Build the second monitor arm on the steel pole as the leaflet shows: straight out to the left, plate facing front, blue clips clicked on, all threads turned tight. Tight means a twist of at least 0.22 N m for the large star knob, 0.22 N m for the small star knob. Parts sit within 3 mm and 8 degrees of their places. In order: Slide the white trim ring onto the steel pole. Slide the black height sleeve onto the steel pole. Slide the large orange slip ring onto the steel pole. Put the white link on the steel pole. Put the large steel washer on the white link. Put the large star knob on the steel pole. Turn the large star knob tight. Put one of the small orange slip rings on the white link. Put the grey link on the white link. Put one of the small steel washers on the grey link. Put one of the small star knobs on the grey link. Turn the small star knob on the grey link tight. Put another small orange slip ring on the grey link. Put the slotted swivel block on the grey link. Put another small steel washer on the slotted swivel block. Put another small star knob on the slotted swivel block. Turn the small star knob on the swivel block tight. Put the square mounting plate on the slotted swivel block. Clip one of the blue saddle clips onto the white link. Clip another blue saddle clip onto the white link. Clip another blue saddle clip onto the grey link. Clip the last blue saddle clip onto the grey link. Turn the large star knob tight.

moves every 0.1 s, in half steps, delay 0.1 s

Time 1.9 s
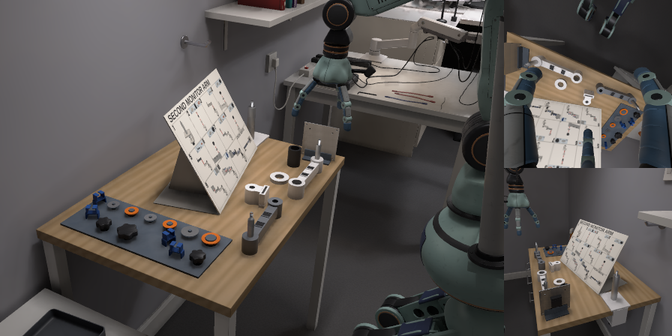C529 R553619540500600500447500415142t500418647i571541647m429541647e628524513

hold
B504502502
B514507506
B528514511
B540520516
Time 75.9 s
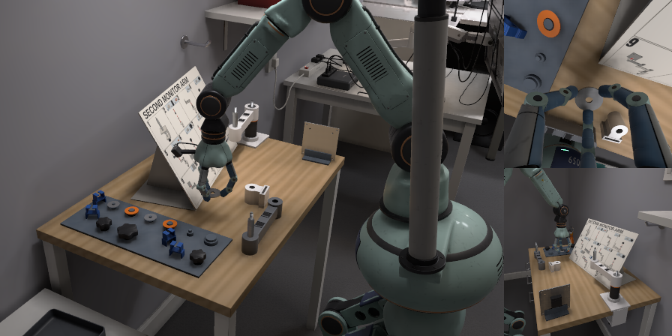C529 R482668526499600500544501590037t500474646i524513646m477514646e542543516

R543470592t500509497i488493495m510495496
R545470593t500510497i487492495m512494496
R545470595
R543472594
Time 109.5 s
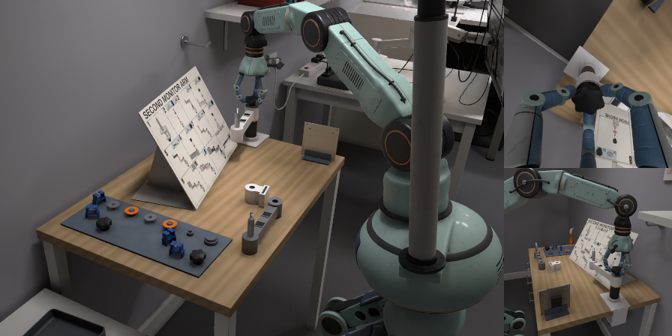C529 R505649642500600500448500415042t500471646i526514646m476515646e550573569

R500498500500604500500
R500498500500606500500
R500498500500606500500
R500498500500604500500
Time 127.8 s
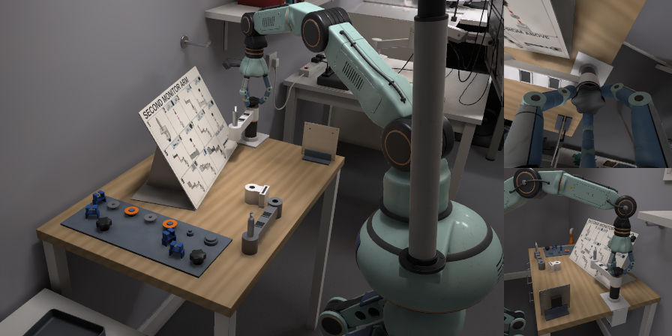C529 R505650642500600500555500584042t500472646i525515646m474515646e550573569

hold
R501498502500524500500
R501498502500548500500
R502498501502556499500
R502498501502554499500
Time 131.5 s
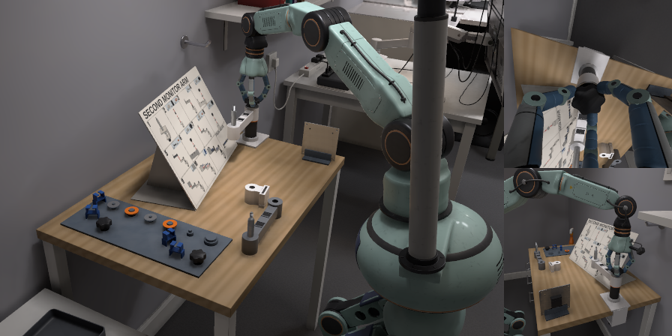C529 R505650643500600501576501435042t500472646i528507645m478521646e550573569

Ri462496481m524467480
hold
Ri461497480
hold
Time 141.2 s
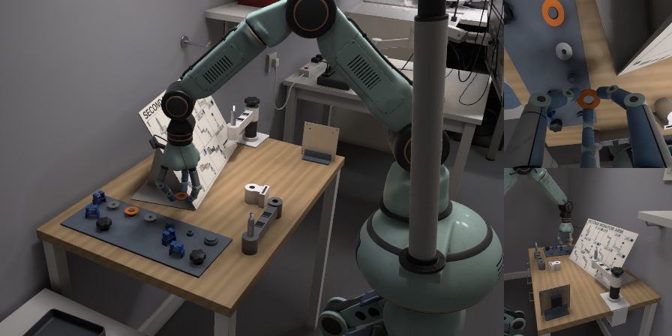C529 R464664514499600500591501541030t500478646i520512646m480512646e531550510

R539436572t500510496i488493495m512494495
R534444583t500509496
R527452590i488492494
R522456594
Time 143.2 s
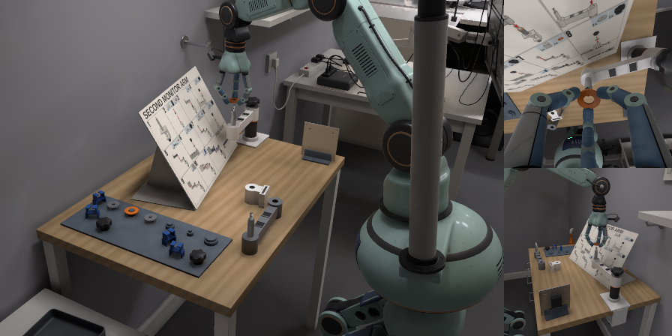C529 R491635602500600500591500541029t500478646i520512646m480512646e549548543

R500504500
hold
hold
hold
R499510498
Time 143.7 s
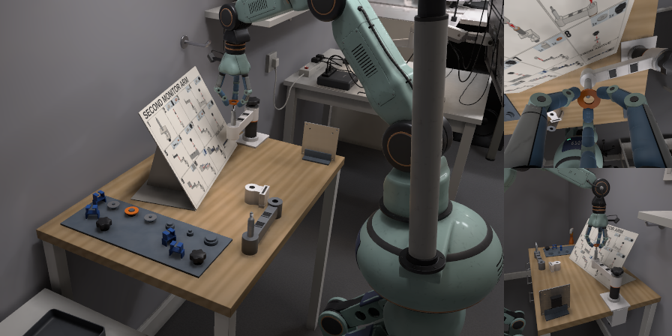C529 R491636602500600500591500541029t500478646i520512646m480512646e549548543

R499522498500502500500
R501526498
R500522500
R500518500
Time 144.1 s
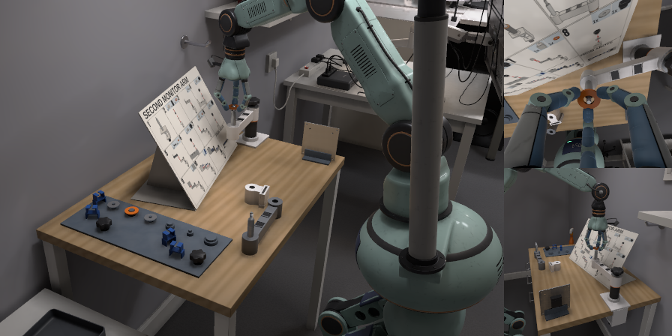C529 R491641602500600500592500540029t500478646i520512646m480512646e549549544

R500516500
R500516500
R500518500
R500526500
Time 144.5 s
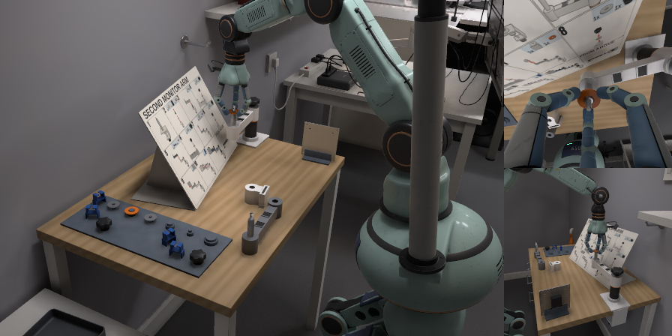C529 R491644602500600500592500540029t500478646i520512646m480512646e548550545

R500532500
R500532500
R500524500
R500518500
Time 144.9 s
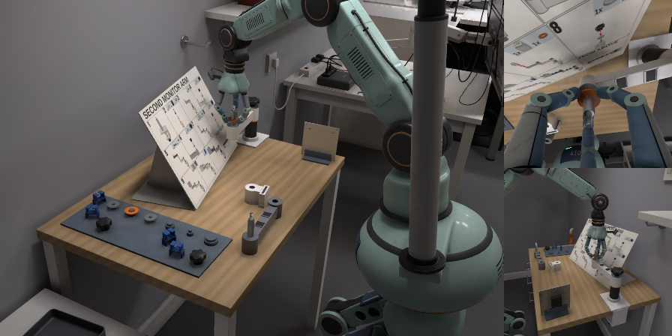C529 R491651602500600500592500540029t500478646i520512646m480512646e546552546

R500514500
R500510500
hold
hold
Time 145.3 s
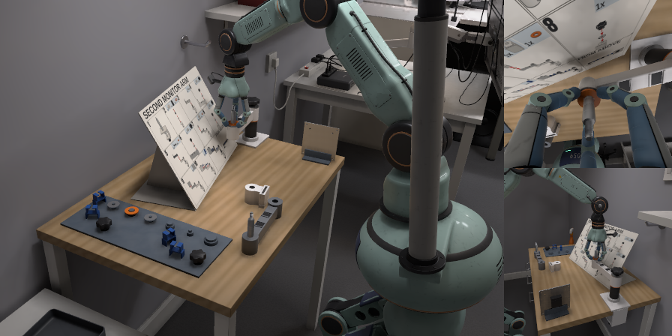C529 R491653602500600500592500540029t500478646i520512646m480512646e546553547

hold
Rt500503499i496498499m504498499
Rt500501500i499500500m501500500
Rt500498500i502501500m498501500
Rt500496500i503502500m497502500
Rt500491500i506503500m494503500
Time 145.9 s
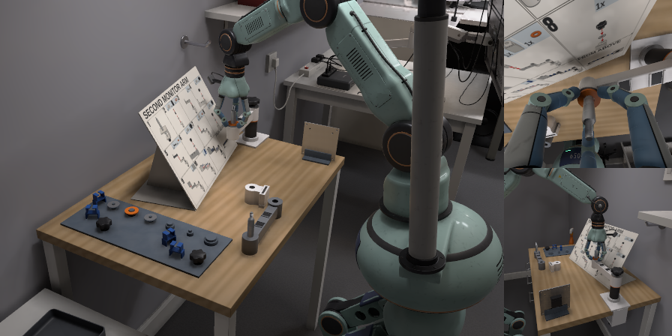C529 R491653602500600500592500540033t500477647i522513646m478513647e546553547

hold
Rt500496500
hold
hold
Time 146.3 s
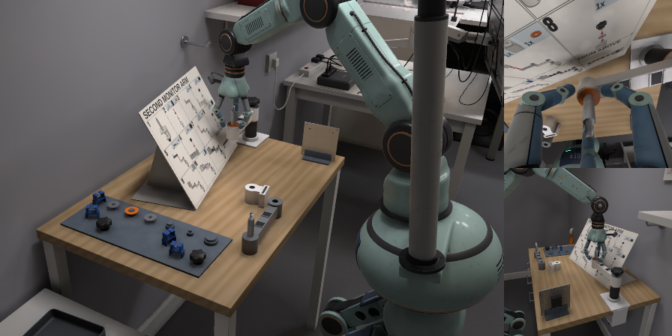C529 R491653602500600500592500540046t500469647i527516647m473516647e546553547

hold
R500478500
R500452500
R500432500
R501424498t500498500i501501500m498501500
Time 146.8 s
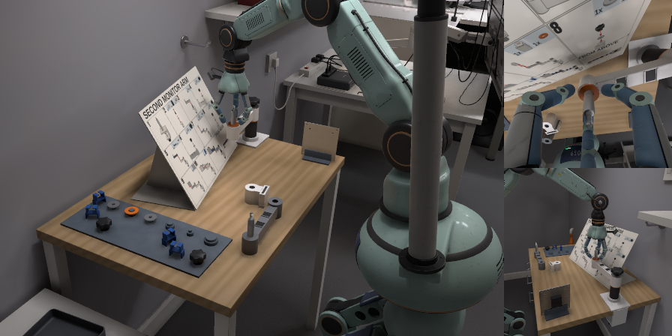C529 R491647602500600500592500540046t500469647i527516647m473516647e548550545

R505428491500502500500
R511440478
R523462451500504500500i501500500
R534480427498508499500
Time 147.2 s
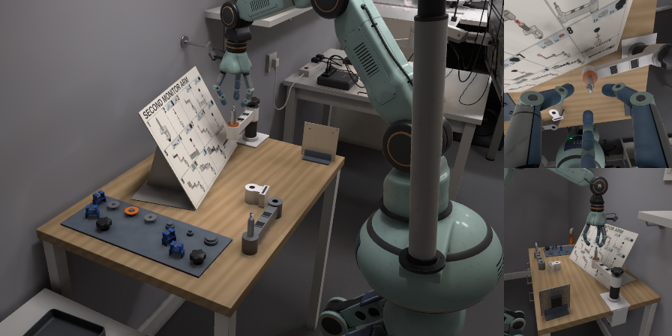C529 R492633600499600501592500539049t500467647i528517647m471517647e551545541

R540494414498508499500
R542508410500508500500
R540520408498508499500
R540528408499510498500
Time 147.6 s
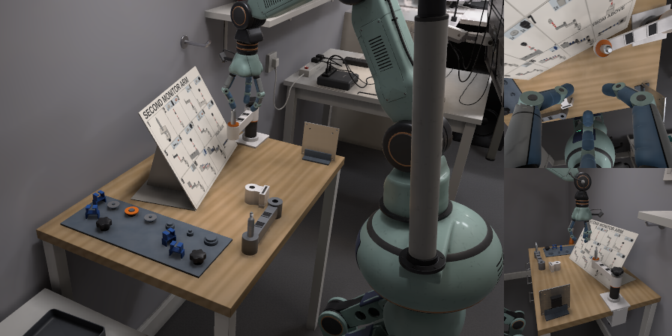C529 R501632582499600501594501534050t500467647i529516647m471517647e560535528

R535536412499510498500
R532544414498508499500
R532548415498508499500
R532550415500508500500
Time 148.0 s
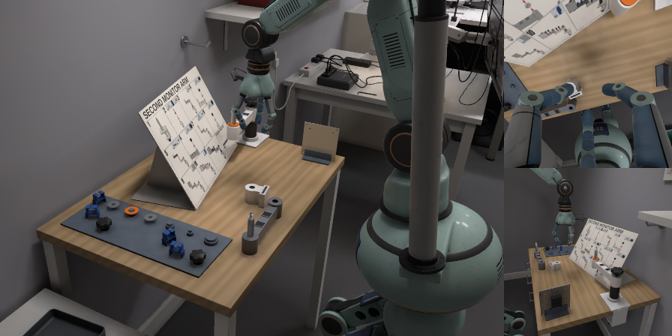C529 R510641560499600501596500526050t500467647i529516647m471517647e568529518

R532548414500508500500
R532546414498508499500
R531550417498508499500
R530556421498508499500
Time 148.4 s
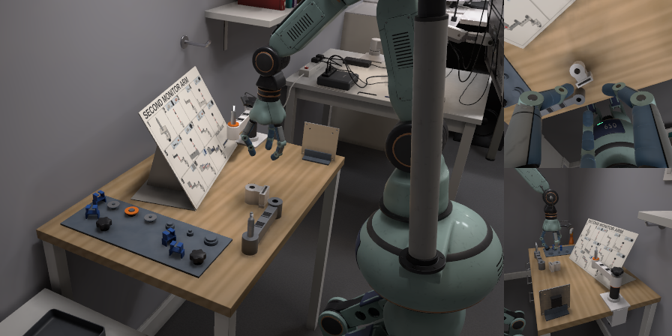C529 R516650543500600501598500521050t500467647i529516647m471517647e571528514

R526560435498508499500
R521560450500508500500
R514550469
R507540485498502501500
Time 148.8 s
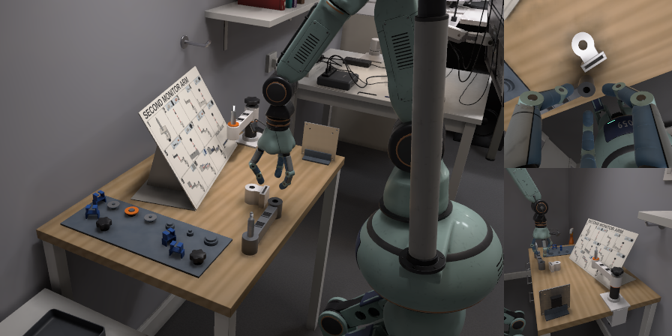C529 R521663529500600501599500515050t500467647i529516647m471517647e567529514

R504530495498502501500
R502520501
hold
hold
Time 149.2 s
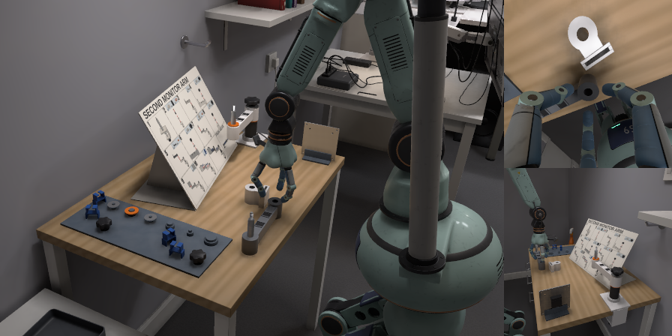C529 R523671527500600500599500514050t500467647i529516647m471517647e561531515

hold
hold
hold
R501514498
R501526498
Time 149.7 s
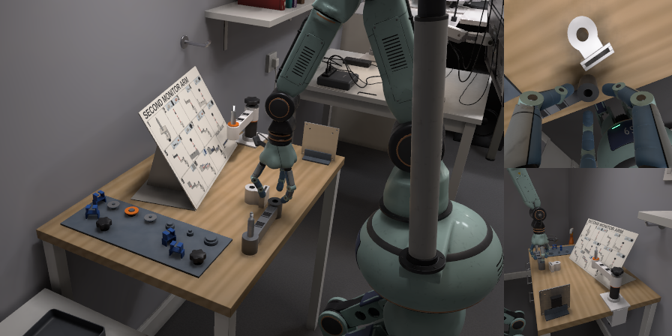C529 R522670527500600500599500514050t500467647i529516647m471517647e561531515

R501528498500502500500
R501524498
R501520498
R500516500
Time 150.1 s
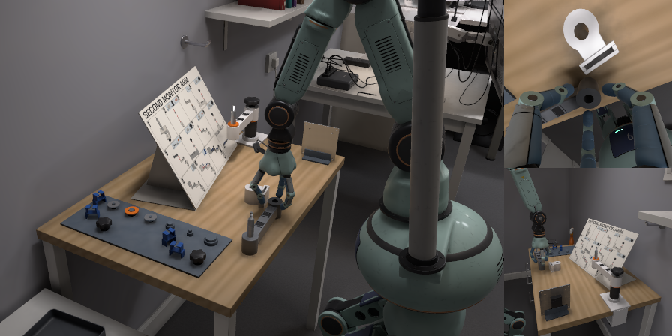C529 R523676527500600500599500513050t500467647i529516647m471517647e556534517

hold
hold
hold
Rt500506500i495497500m505497500
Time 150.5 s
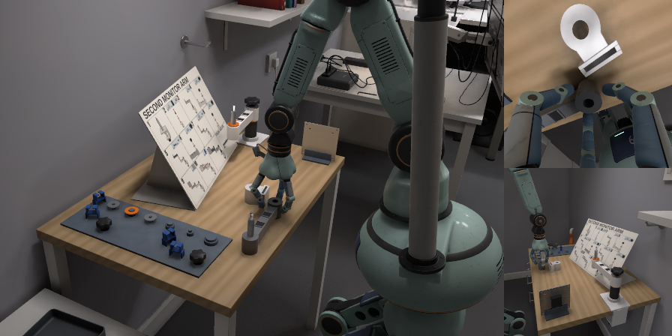C529 R523678527500600500599500513050t500467647i529516647m471517647e554535518

hold
Rt500506500m505497500
Rt500506500i495497500m505497500
Rt500506500i495497500m505497500
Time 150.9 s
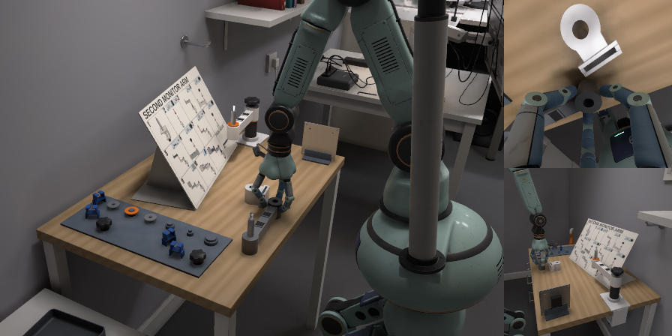C529 R523678527499600500599501513039t500473647i524514647m476514647e554535518

Rt500506500i499500500m505497500
Rt500506498i492496497m507496497
Rt500516492i479488489m520488489
Rt500520489i473484484m525485484
Ri475485485
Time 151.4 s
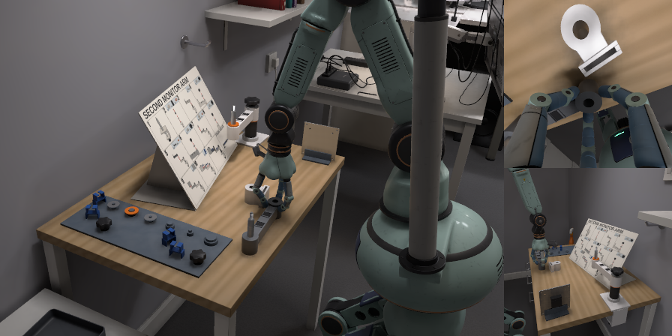C529 R523678527499600500599501513032t500477647i522513647m479513647e554535518

Ri475486486m524486486
Rt500519491
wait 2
R502486501493500502500
R501476502486500506500
R501476502485500508500
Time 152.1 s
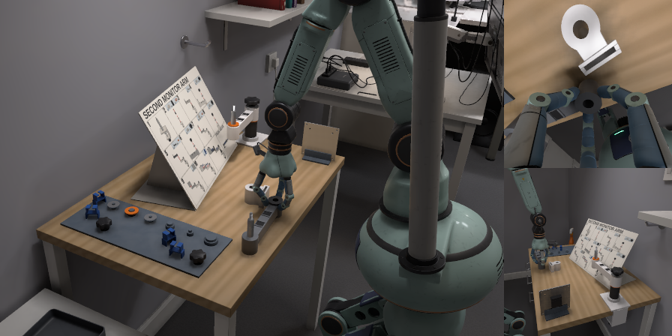C529 R523676527498600497599502513032t500478646i522511646m479512647e555534518

R499474502488500507500t500521489i473487485m528484482
R496460505491500503500t500524487i471486484m532482479
R494444513496500501500t500527485i469485482m535481475
R488428532
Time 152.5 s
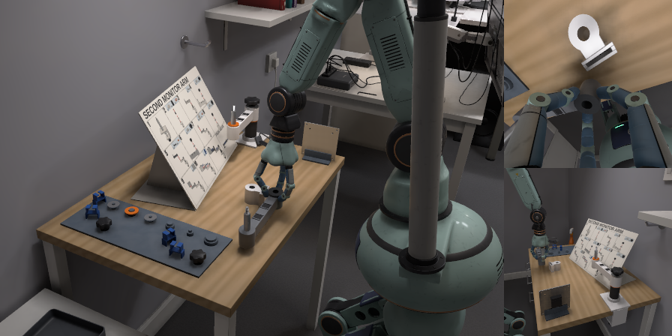C529 R522667528495599490599506513031t500478646i520511644m477512647e565530517

R480418553i470485482
R473420569
R468428578498498499500
R465436581
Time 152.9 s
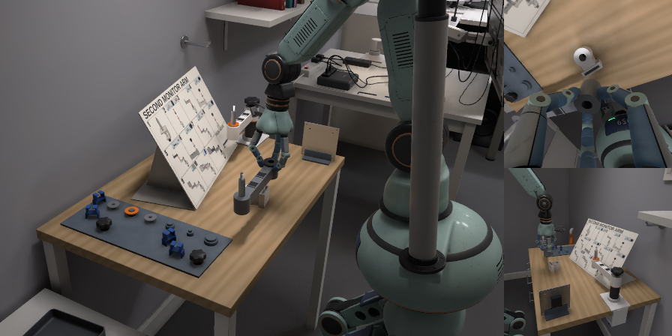C529 R518652540495599490599506513031t500478646i520511644m477512647e571528515

R465438583
R467436582
R470432581499498502500
R467432582
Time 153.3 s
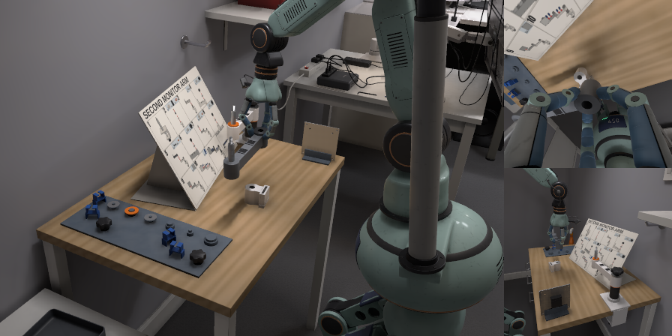C529 R510638558496599490599506514031t500478646i520511644m477512647e570529518

R467436582
R465444588
R462452591i470486483
R459462594498498499500
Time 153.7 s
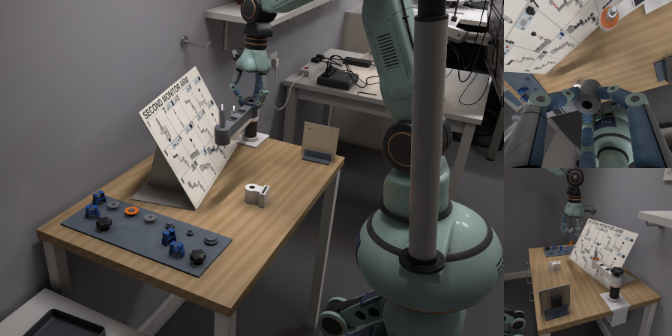C529 R502624579496599490599506515031t500478646i520511644m477512647e563534528

R457472596
R458490592
R463506581
R475522555
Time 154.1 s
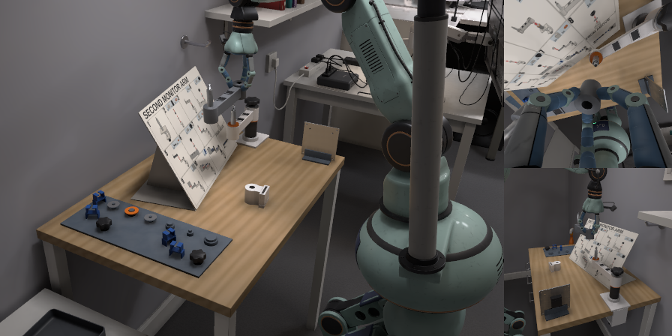C529 R494621597497599489599505516031t500478646i520512644m477512647e555542539

R486532525
R496528507t499526485i471485484m536482474
R500520500
R501508498499498502500
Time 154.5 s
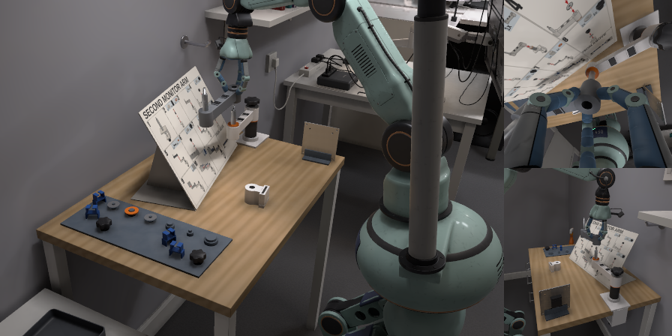C529 R491628602497599490599505515031t500478646i520512645m477512647e550549546

hold
R500498500
R500498500
hold
R500498500497500503500
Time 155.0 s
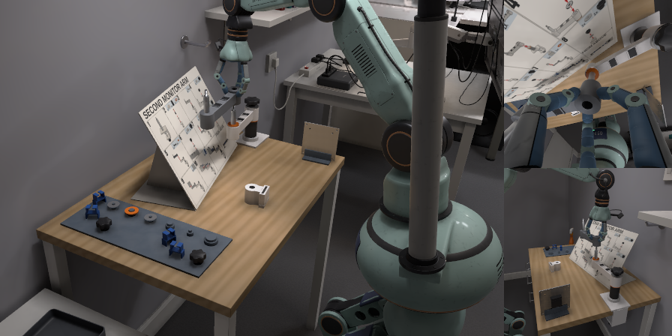C529 R491628602496599490599505516031t500478646i520512645m477512647e550549546

hold
hold
R500502500493504502500t499526486i471486485m537482474
R500510500486506504500
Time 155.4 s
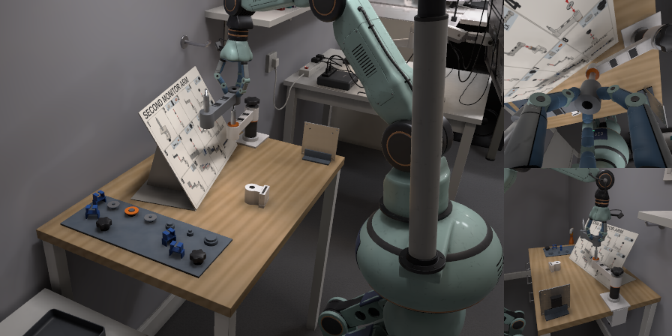C529 R491628602495599489598506516031t500478646i520512645m477512647e551549546

R501516502486504504500
R501518502491502503500
R502518501
R501518498
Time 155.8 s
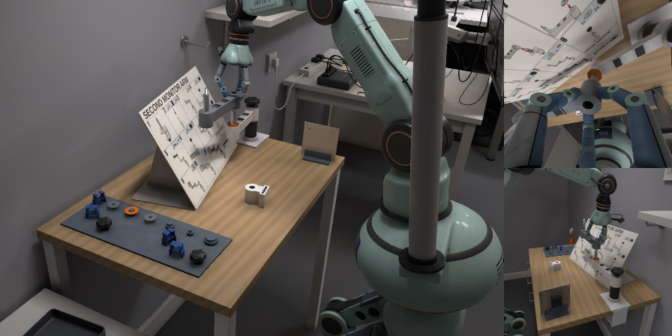C529 R491632603493598482599509513031t500479646i520512645m478513647e550552549

R500516500t499525486m536480473
R500514500
R500514500
R500516500
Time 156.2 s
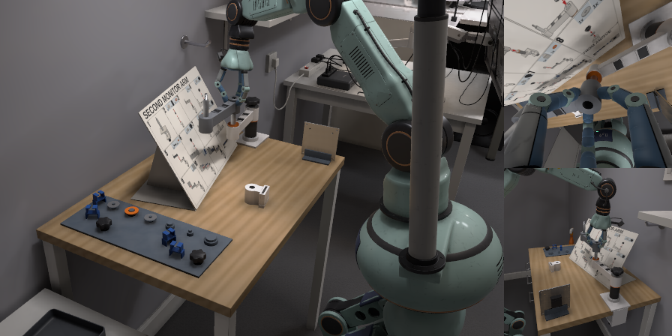C529 R491636603493598483599509513031t500479646i520512645m478513647e550552550

R501524498
R501532498
R500528500
R500522500t499524486i471487485m536480472
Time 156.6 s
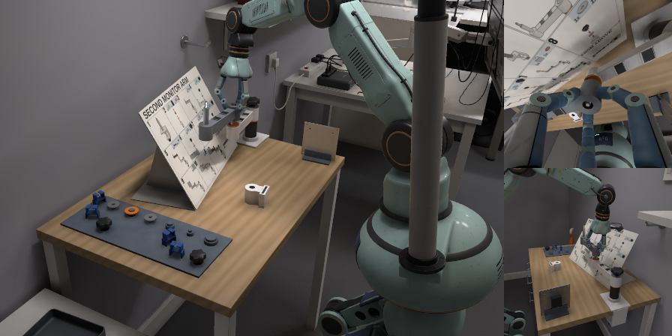C529 R491642603493598483599509513031t500479646i520512645m478513647e549554550

R501516498
R501512498
R500506500
hold
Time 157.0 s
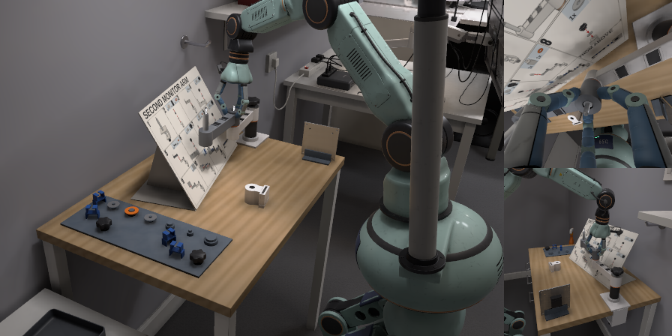C529 R491645603493598483599509513031t500479646i520512645m478513647e548555551

hold
R496500501498496501500
R491500503498492501500t499524487i471487486
R488500505498492501500t499524487i472487486m537481472
R488500505498492501500t499524487
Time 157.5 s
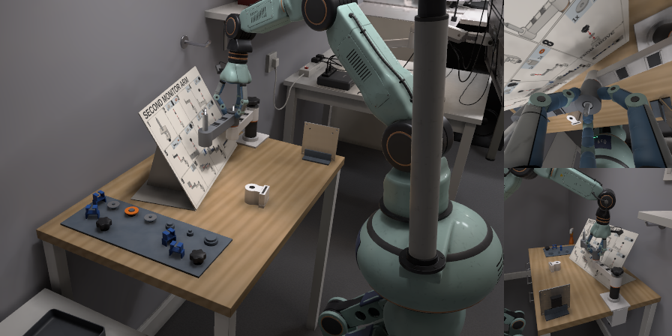C529 R490645603494598482598509516031t500479646i520513645m477513647e547556552

R488500505499492502500t499523487
R488500505499494502500t499523487i473485486
R491500503498496501500t499523487
Rt498523487m539481471
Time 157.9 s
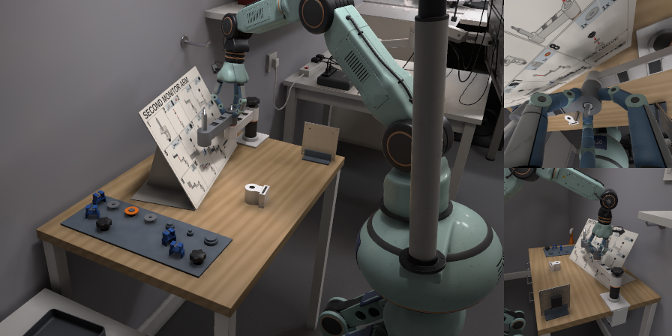C529 R488645604494598482597509521031t500480645i519514645m477513647e546558553

Rt498523487i474484486
Rt498523487
Rt498523487i474484487
Rt498523487i474485487
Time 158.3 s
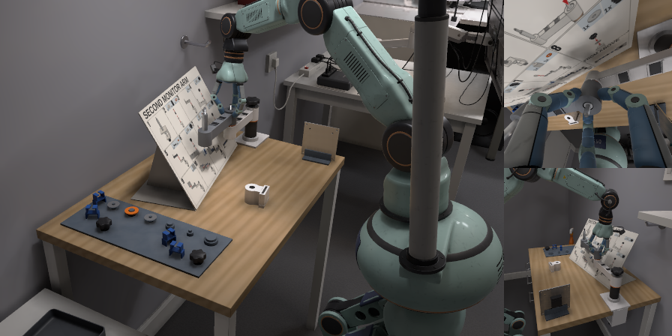C529 R488645604495598482597509522031t500480646i519514645m477514647e545558553

Rt498523487
Rt498522488
Rt498522488
R498502501500500500500t499517491i479489491m531485480
Rt500506497i493496498m512494495
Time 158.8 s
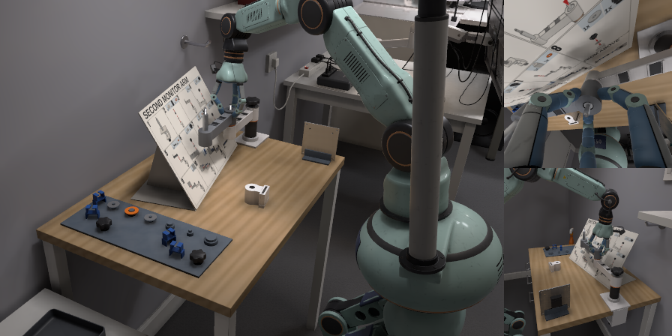C529 R488645604495598482597509522031t500480646i520513645m477514647e545558553

Rt500499500i501500500m499500500
Rt500497500i502502500m498501500
Rt500495500i504503500m497502500
Rt500489500i508504500m495503499
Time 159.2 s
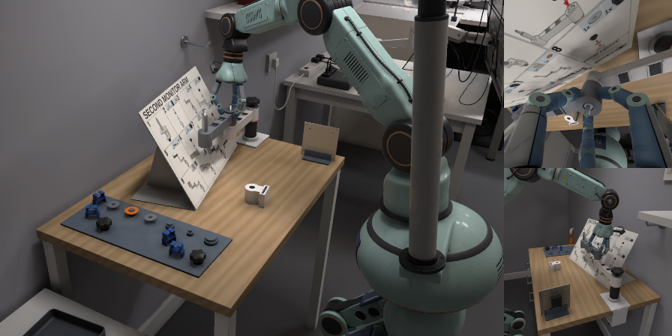C529 R487645604495598482597509522037t500478646i522514646m474516647e545558553

Rt500491501i507502501
Ri504501501m498501499
Ri501500501m501499500
Rt500499500
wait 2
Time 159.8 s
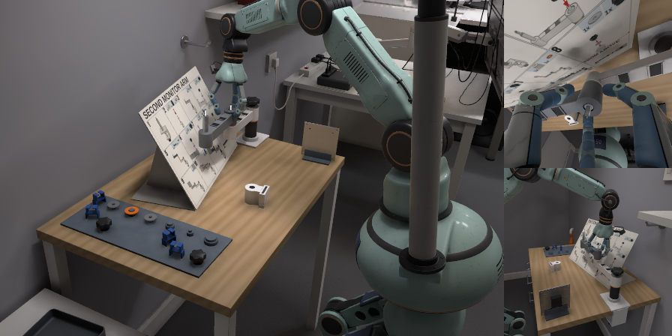C529 R487646604495598482597509522050t500468647i528517647m471517647e545559553

R500478500
R499454498t500504500i496497500m504498500
R497438489t500507498i491494497m509495497
R490432476t500503500i497498500m503498500
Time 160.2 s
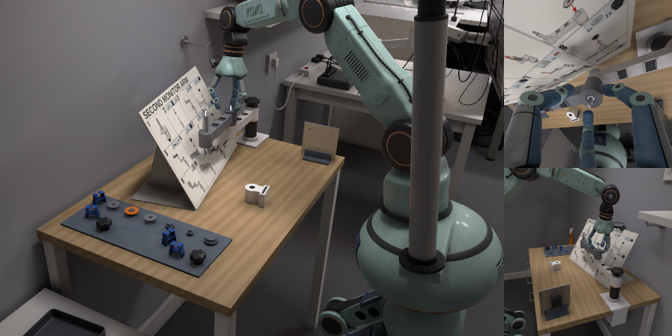C529 R487639604495598482597509522045t500470646i526516647m473516647e546557552

R476432453t500508498i490494497m510494497
R466440431t500498501i501501501m498501501
R458454417t500498501i503501501
R456470410500498500500
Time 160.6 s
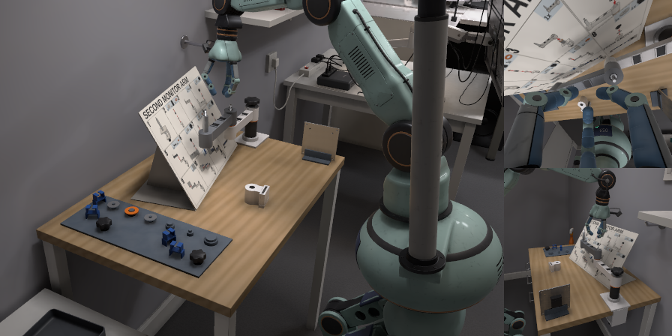C529 R482625592495598482597509522034t500474646i520512645m479512645e547551545

R453484405502496501500
R453494405506494500500i501501500
R453502405506494500500
R455510401506494500500
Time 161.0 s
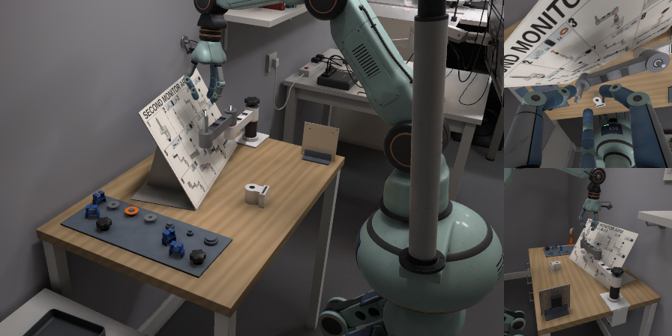C529 R470623568495599486596508526040t500472646i524514646m476514646e545545532

R458516404507492498500
R458518404507492498500
R458524402506494500500
R460528403506494500500
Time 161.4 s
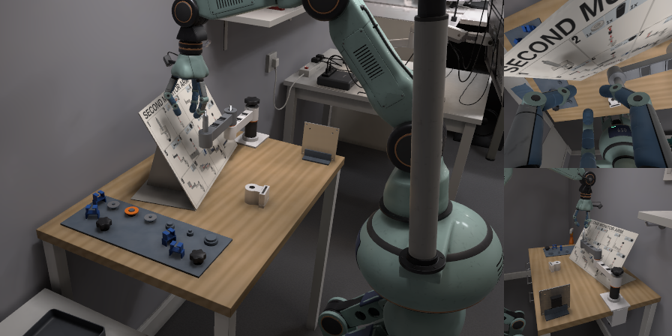C529 R462626550497600491595505531041t500472646i524514646m476514646e543544525

R462532405504492499500
R461536407504492499500
R460544411506492500500
R458550417507494498500
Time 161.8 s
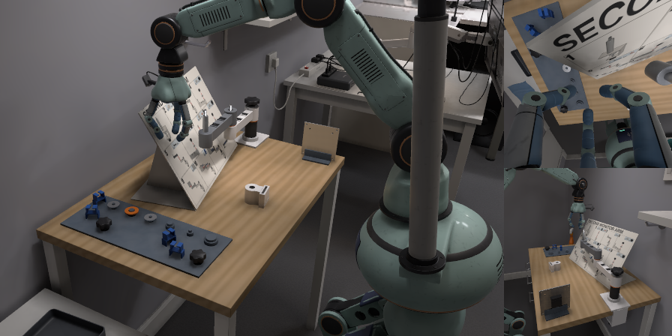C529 R454634529498600495593503536041t500472646i524514646m476514646e537546518

R457562429506494500500
R459576442504494499500
R468588461
R475598478
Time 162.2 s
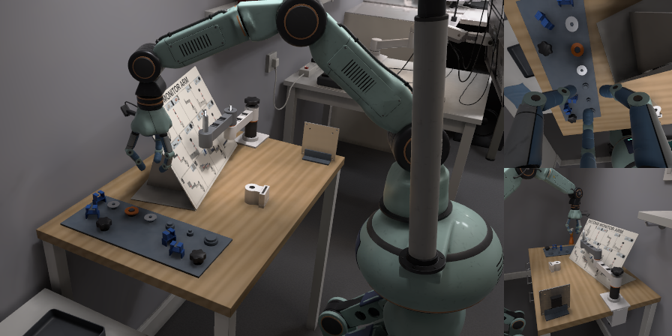C529 R445648515500600500591500540041t500472646i524514646m475514646e527555511

R484602489
R493594496501500502500
R498574499
R500552500
